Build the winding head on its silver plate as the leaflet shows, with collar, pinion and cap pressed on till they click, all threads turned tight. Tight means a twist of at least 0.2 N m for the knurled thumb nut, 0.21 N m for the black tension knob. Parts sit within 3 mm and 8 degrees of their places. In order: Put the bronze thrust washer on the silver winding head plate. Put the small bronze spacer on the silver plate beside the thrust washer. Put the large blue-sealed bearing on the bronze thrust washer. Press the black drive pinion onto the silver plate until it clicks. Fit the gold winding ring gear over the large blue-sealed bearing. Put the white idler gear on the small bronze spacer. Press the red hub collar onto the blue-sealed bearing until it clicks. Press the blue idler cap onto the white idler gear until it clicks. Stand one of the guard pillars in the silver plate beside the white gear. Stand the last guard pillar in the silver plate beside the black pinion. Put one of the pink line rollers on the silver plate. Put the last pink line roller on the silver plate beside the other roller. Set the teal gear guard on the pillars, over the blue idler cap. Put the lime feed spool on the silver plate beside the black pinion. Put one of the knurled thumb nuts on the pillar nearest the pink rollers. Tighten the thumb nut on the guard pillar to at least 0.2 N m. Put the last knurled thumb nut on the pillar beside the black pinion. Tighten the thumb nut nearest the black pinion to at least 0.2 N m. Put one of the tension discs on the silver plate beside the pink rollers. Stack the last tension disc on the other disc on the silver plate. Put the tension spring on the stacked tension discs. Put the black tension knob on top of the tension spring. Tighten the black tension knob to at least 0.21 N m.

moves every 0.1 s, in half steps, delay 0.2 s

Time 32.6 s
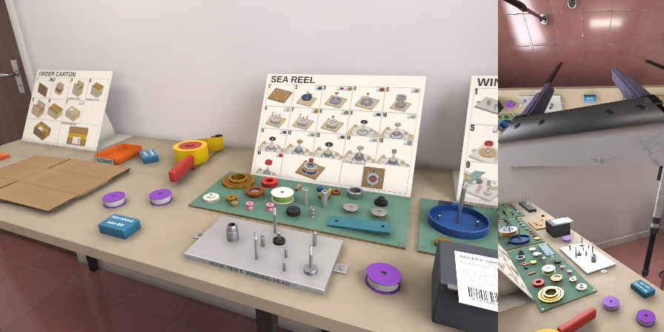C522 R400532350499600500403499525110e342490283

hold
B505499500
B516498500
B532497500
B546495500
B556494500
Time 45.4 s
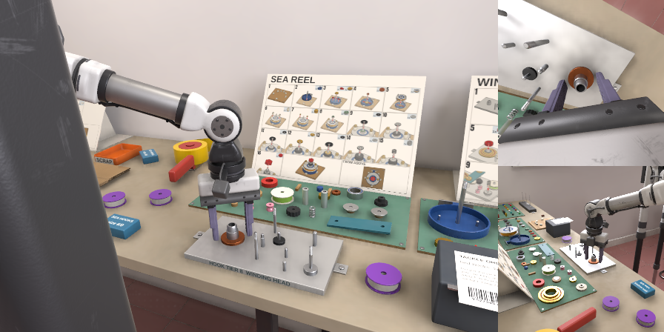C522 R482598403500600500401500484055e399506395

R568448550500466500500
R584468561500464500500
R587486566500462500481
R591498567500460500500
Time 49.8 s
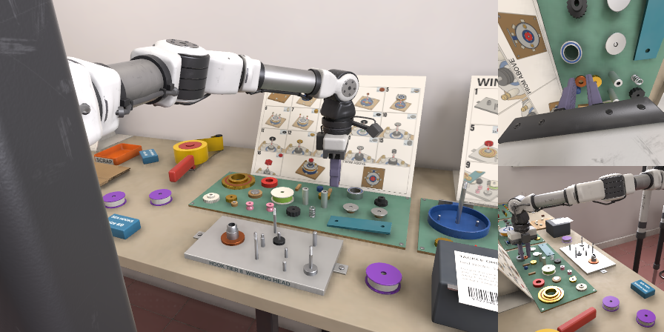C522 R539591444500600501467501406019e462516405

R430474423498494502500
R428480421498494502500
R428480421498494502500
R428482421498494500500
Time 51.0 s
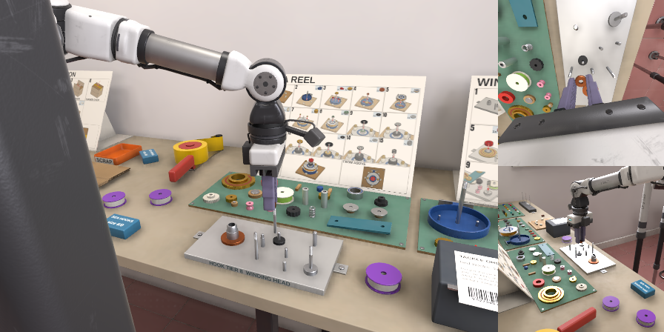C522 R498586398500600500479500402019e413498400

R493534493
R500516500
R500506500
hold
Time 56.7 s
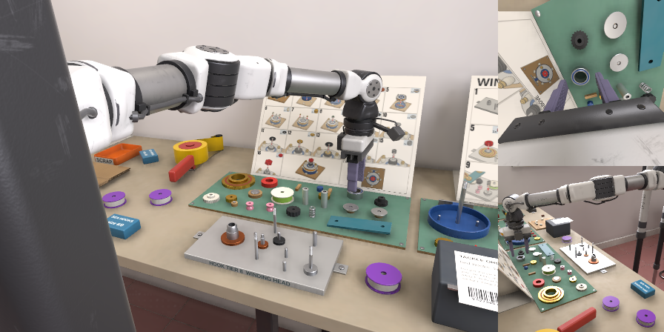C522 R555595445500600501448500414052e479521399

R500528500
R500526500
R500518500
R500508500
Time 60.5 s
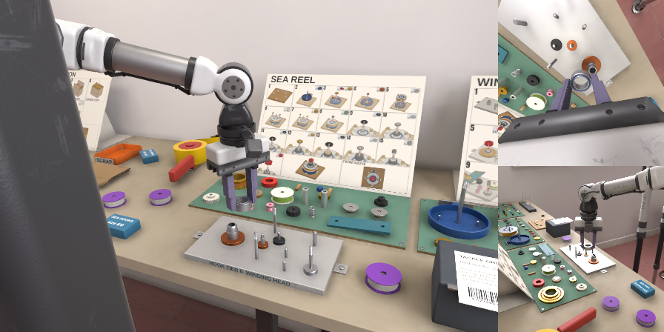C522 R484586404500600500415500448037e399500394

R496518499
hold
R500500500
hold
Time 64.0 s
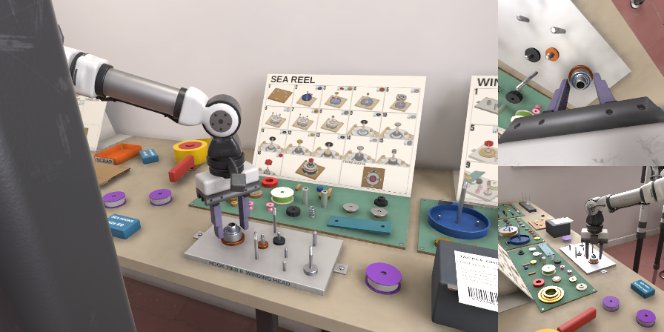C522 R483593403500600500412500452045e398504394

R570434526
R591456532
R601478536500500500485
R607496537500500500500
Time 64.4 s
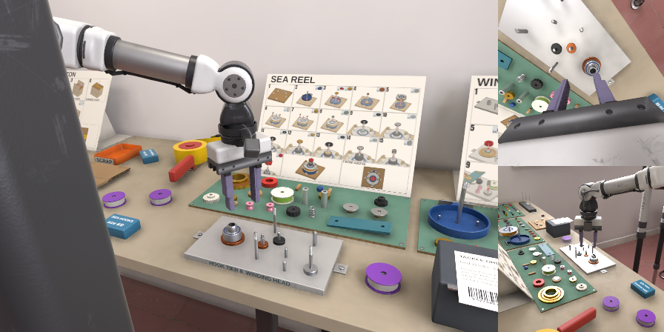C522 R493581407500600500412500452045e409499398

R606508539
R606516539
R606520539
R605524537
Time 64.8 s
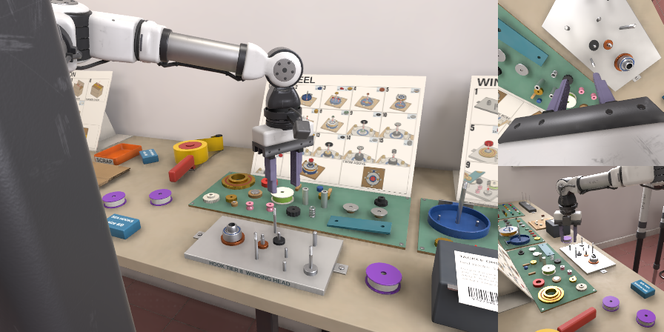C522 R517581416499600500412499452030e430502405

R604526539
R604526539
R604526539
R604526539
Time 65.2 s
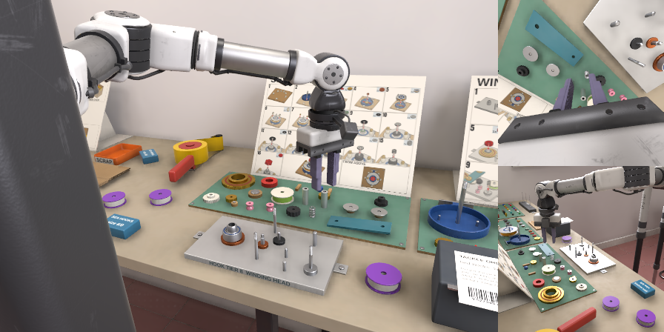C522 R536585423499600500412499452030e453509406

R602526539
R597528537
R581528532
R553528521
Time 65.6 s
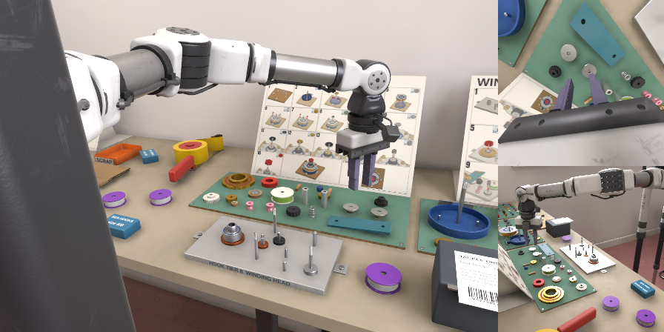C522 R557589431499600500412499452030e477517400

R524524511
R505516507
hold
R500502502
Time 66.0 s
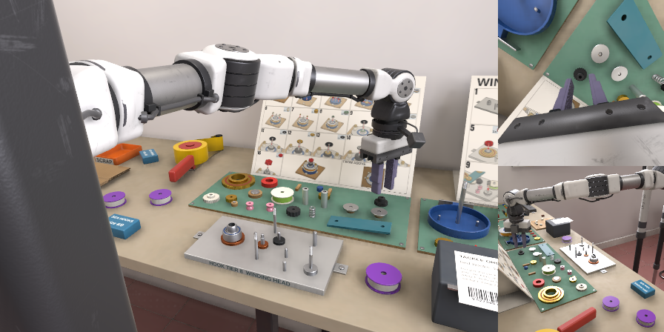C522 R567595434499600501412500452030e487521395

hold
hold
R500504500
R500510500
R500520500
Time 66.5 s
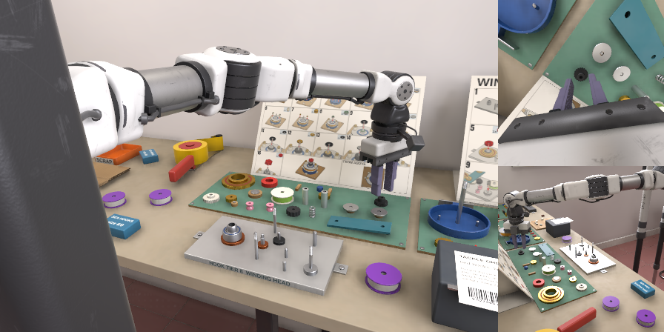C522 R567595434500600501412500452030e487521395

R500526500
R500524500
R500516500
hold
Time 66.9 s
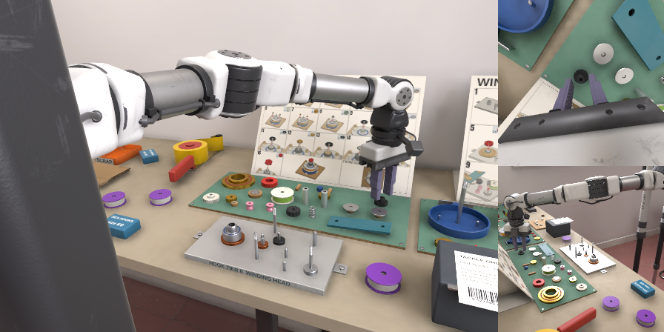C522 R567599435500600501412500452030e488524394

hold
R500500500500500500470
hold
hold
hold
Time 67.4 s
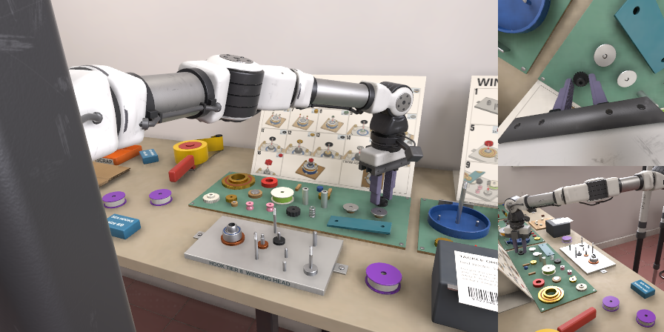C522 R567600435500600501412500452030e488524394

hold
hold
hold
hold
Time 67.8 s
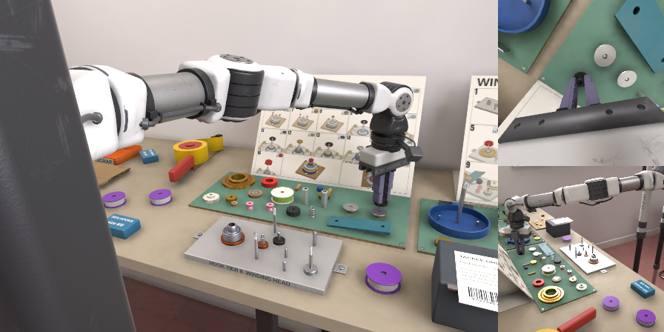C522 R567600435500600501412500452014e488524394

R500488500
R496478497
R478468487
R454468475
R428476461
R412484450
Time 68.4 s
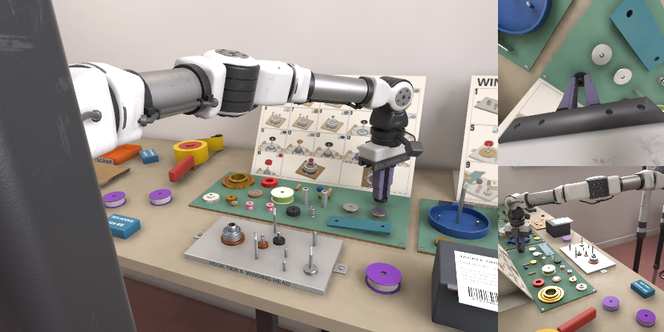C522 R562595432500600502412501452014e480520398

R405490446
R403490446
R405490444
R405490444
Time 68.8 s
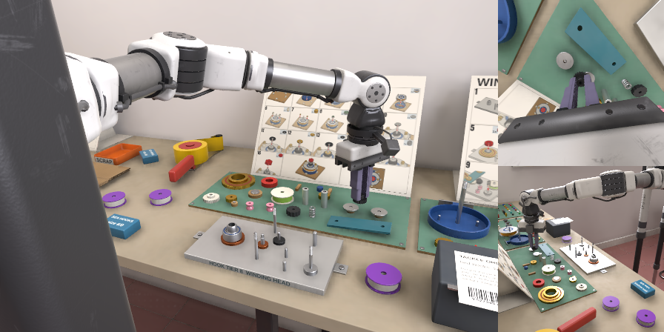C522 R546593423500600502412501452014e458513405

R403492446
R403492446
R405490444
R407490447
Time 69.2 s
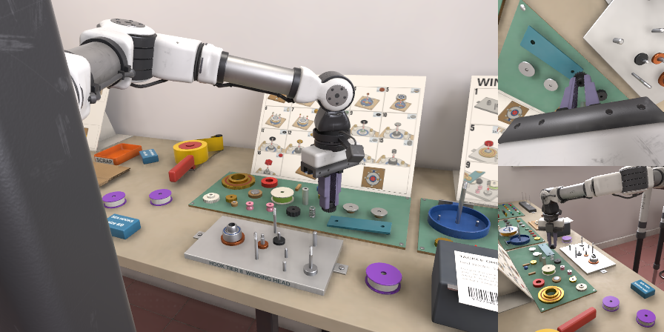C522 R527591412500600501412501452014e438508406

R414494452
R427502459
R454512473
R480518488
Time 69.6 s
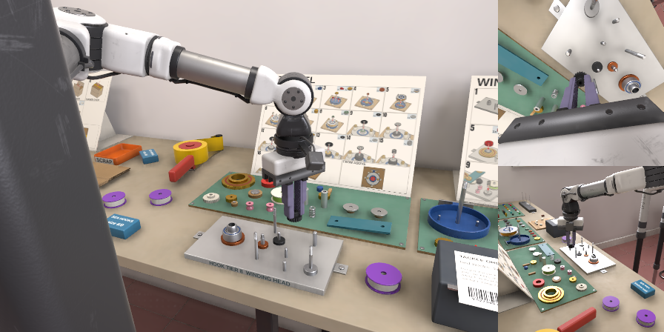C522 R507589400500600501412500452014e422503403

R495516497
hold
R500500500
hold
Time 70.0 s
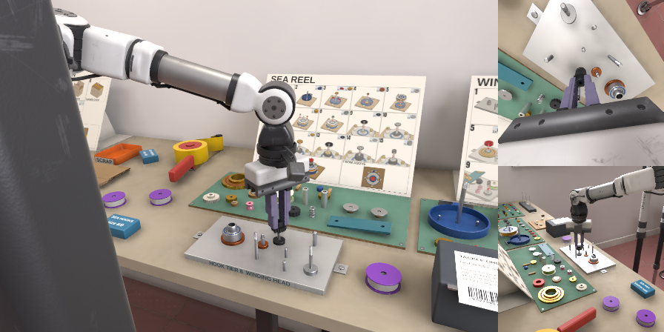C522 R504592399499600500412500452014e420504403

hold
R502502500
R502504500
R500508500
R500510500
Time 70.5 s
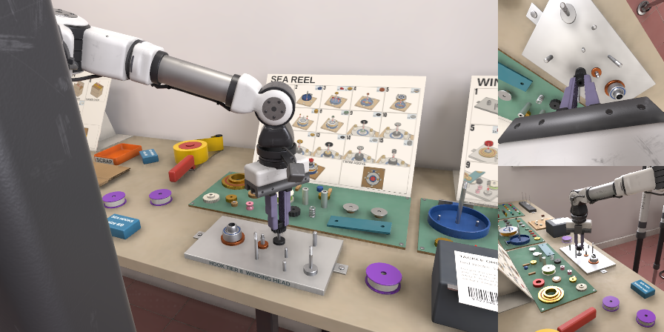C522 R505592399500600500412500452014e420505403

R500512500
R500512500
R500514500
R500514500
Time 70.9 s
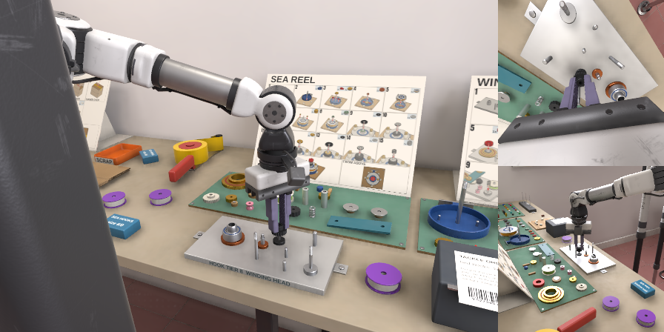C522 R505594399499600500412500452014e420506403

R500512500
R500510500
R500506500
hold
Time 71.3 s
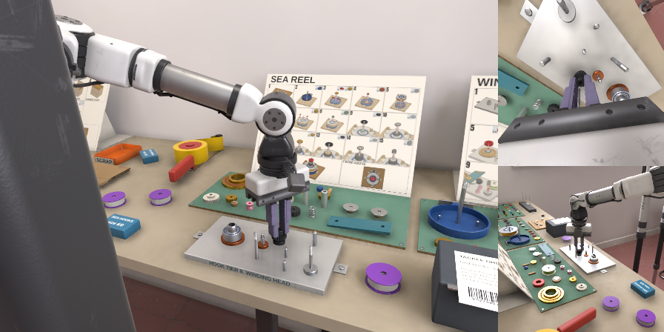C522 R505597399500600500412500452014e421507403

hold
R500506500
R500512500
R500516500
R500520500
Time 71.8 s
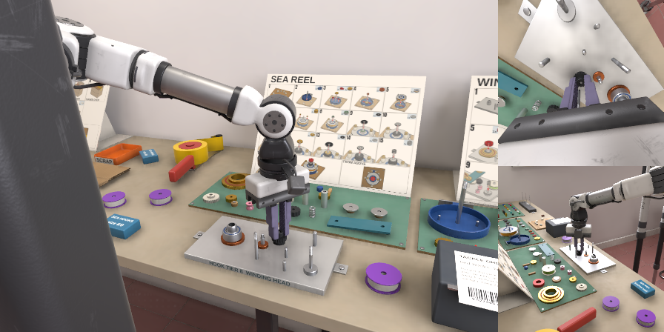C522 R505598399500600500412500452014e421507404

hold
hold
R500514500
R500508500
R500502500
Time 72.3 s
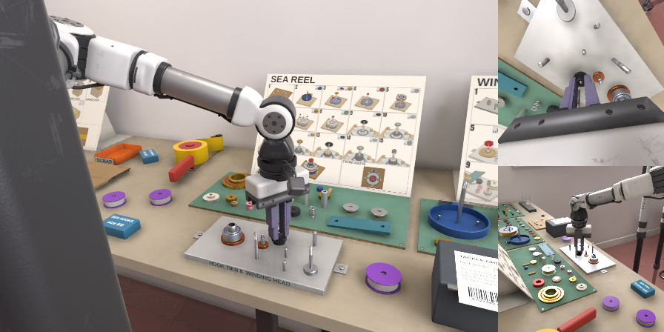C522 R505598399500600501412500452014e421508404

R500498500
hold
hold
R500496500500500500510
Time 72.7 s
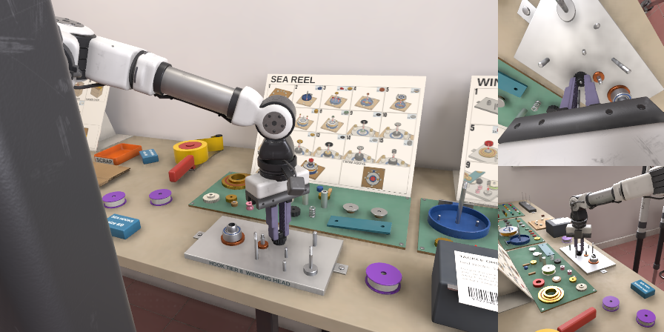C522 R505598399500600500412500452014e421507404

R500496500500500500509
hold
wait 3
R500502500
hold
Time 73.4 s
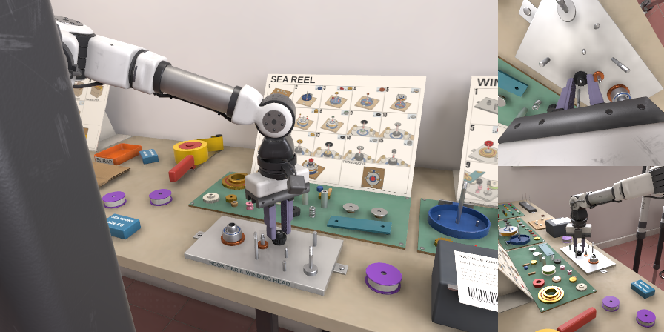C522 R505597399500600500412500452023e421507403

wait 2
R500488500
R500472500
R500446500
R498430508
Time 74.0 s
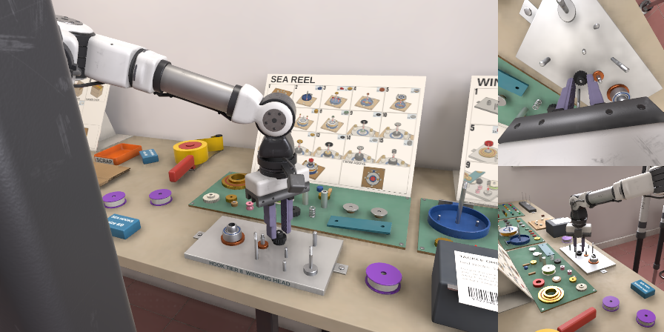C522 R505595399500600501412500452023e420506403

R488432538
R479452573
R473482597
R471504606500500500540
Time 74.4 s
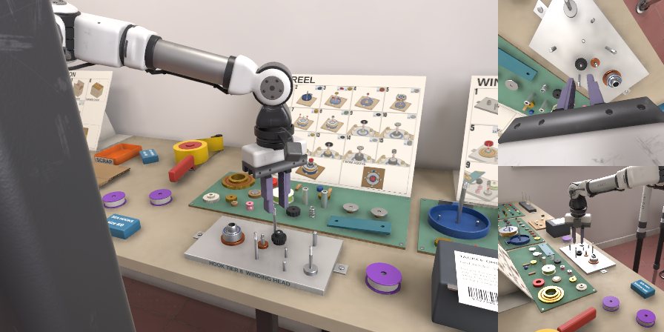C522 R503582406500600501412500452023e416499401

R468516608500500500540
R468518608500500500540
R468520608500500500538
R468520608
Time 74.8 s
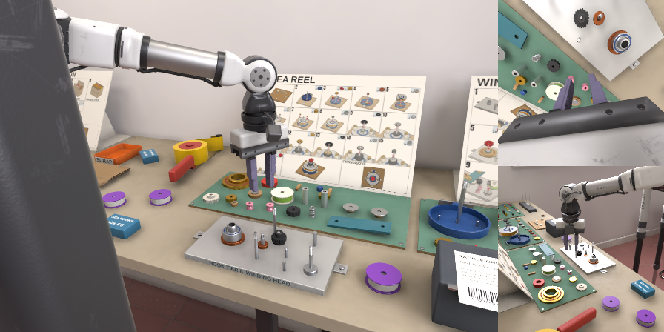C522 R496584431500600500412500452051e414503401

R468520608
R468520608
R470520608
R471520606
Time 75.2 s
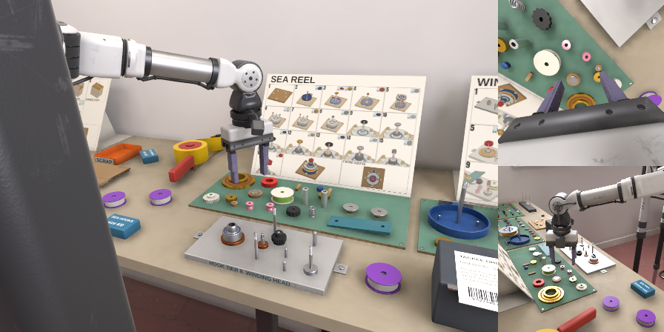C522 R490588450500600499412499452068e417509403

R472520598
R475520583
R485522554
R495522527
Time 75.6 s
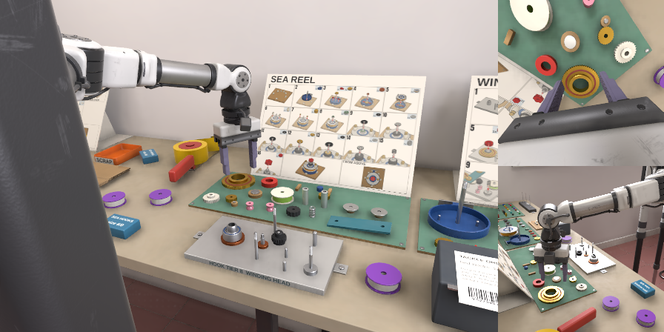C522 R484592472500600499412499452068e425515405

R500516510
hold
R500500500502500500500
hold
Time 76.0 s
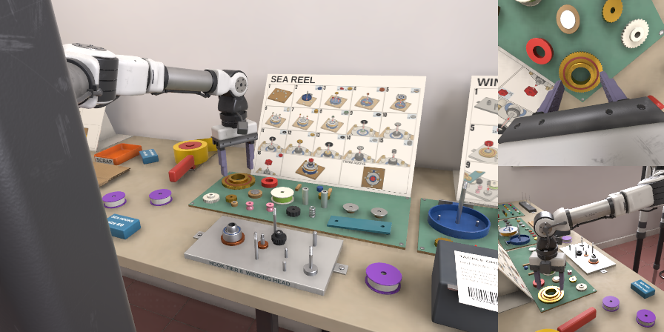C522 R483595474500600500412500452068e428518406

R500500500
hold
R502506498
R500510498
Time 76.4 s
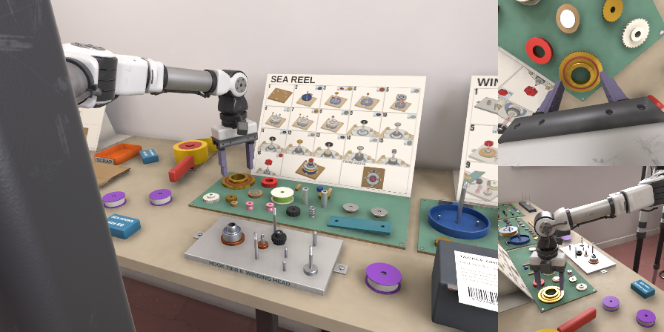C522 R483595474499600501412500452068e427518405

R500518500
R500524500
R502522500
R500516500
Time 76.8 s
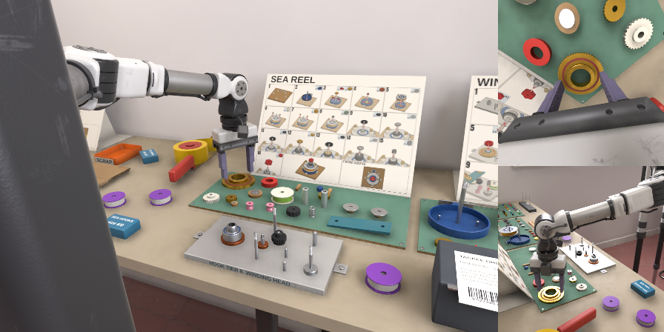C522 R483598473499600500412500452068e428519406

hold
hold
hold
R500500500500500500460
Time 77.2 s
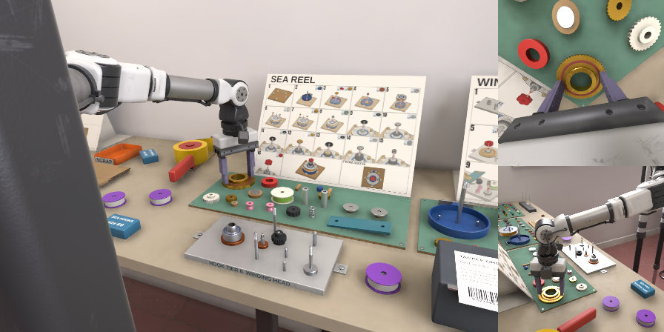C522 R483600473499600501412500452068e428521406

R500500500500500500460
R500500500500500500460
hold
R500500500500500500460
R500500500500500500490
R500500500500500500490
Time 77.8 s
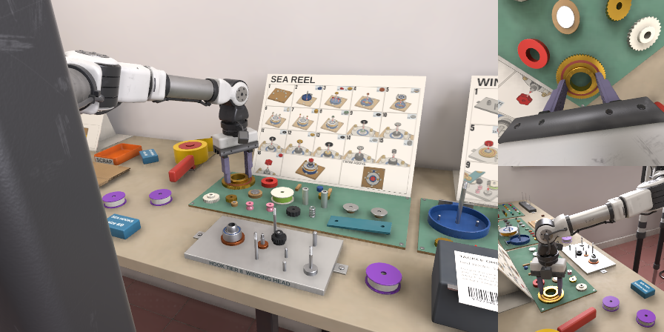C522 R483600473499600500412500452053e428521406

R500500500500500500490
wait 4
R500490500
R501478496
R501466476
R500462447
R498464420
R497474404
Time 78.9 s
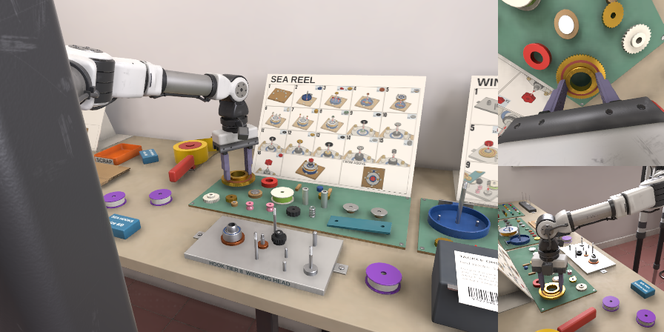C522 R483595468499600501412500452053e423516405

R499480394
R499484392
R499484390
R497482391
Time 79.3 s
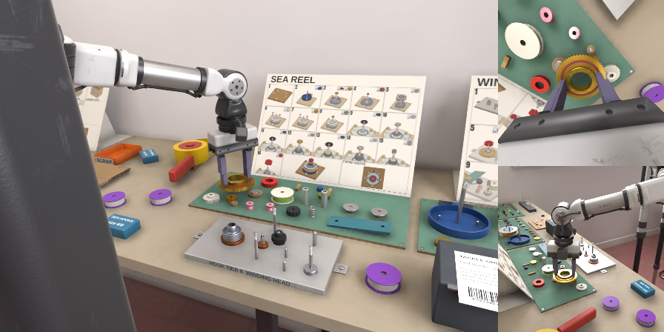C522 R483592448499600501412500452053e410509400

R497482391
R497482391
R499484390
R499484394
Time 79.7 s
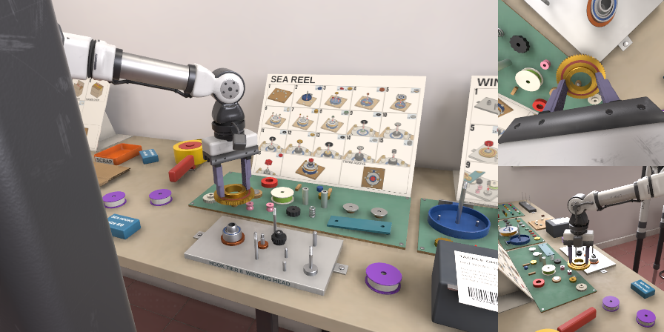C522 R482589426500600501412500452053e402503396

R499488402
R498494418
R500506447
R500516478
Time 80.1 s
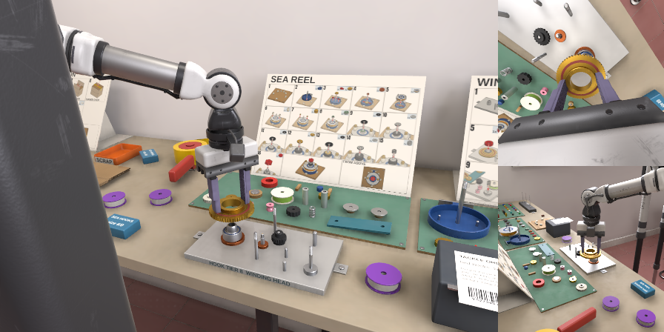C522 R482587404500600501412500452053e398499393

R501514494
R500504500
hold
hold
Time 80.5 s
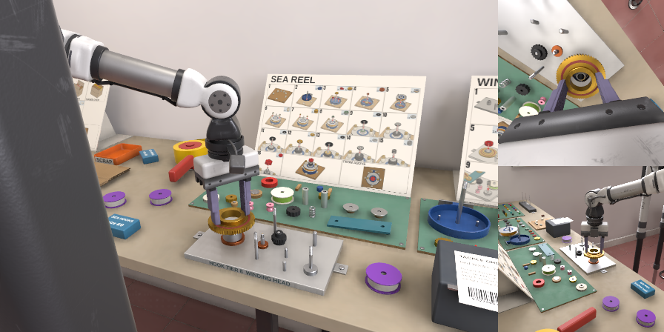C522 R482589403500600500412500452053e398501393

R500498500
R500500500
R500504500
R500508500
R500510498
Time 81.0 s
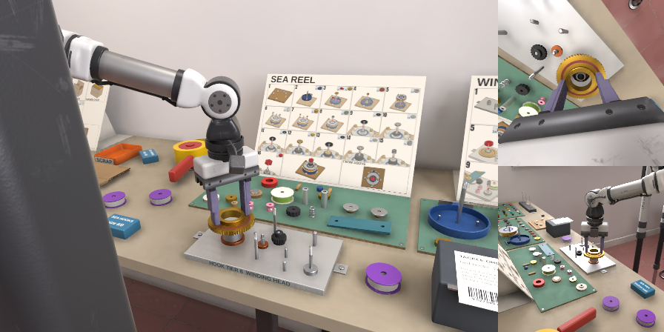C522 R482590403500600500412500452053e398501393

R500508498
R500508500
R500510500
R500510500
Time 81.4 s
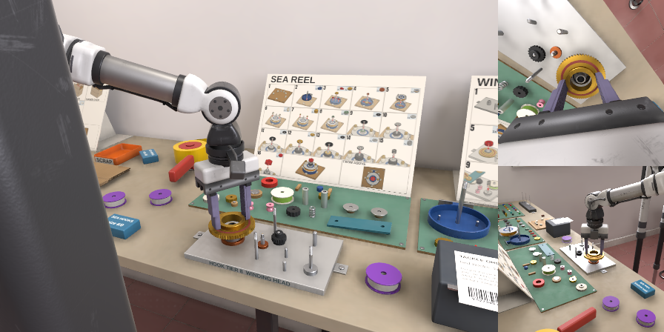C522 R482592403500600500412500452053e398502394

R500510500
R500508500
R500510500
R500510500
